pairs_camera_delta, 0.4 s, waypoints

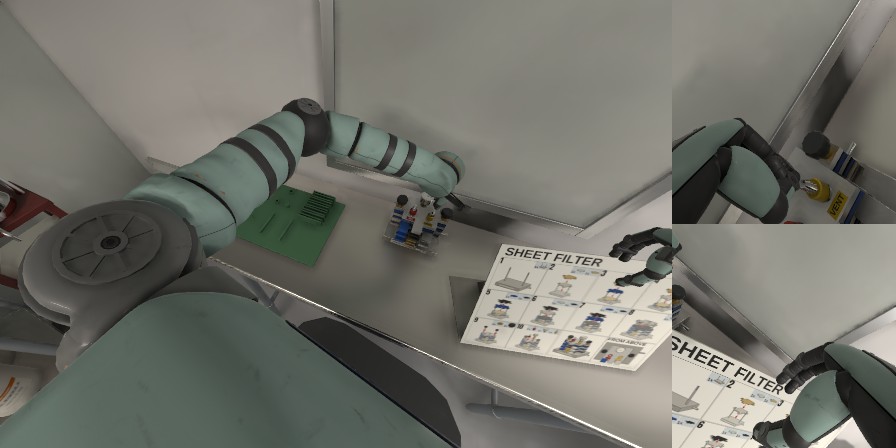R 469 70 367, 1 59 80, 53 -68 50, 43, tips 12 12 104, 18 67 105, 3 67 106. L 287 -51 642, 0 59 81, -65 61 -45, 0, tips 20 -37 70, 15 -39 104, 6 -37 63. Base. Head 33 54. Camera 674, 0 -59 -81

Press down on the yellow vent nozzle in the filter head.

R: position x=+0 y=+0 z=+0 rotation rx=+0.0 ry=+0.1 rz=+0.0 grip=+1 thumb thumb_x=+0 thumb_y=+0 thumb_z=+0 middle middle_x=+0 middle_y=+1 middle_z=+0 | L: position x=-2 y=+3 z=+7 rotation rx=-0.5 ry=-0.1 rz=+0.0 thumb thumb_x=-1 thumb_y=+0 thumb_z=-2 index index_x=+0 index_y=-1 index_z=+0 middle middle_x=+0 middle_y=+0 middle_z=+0 | base forward=+0 left=+0 turn_left=+0.0 | head pan=-0.1 tilt=+0.0
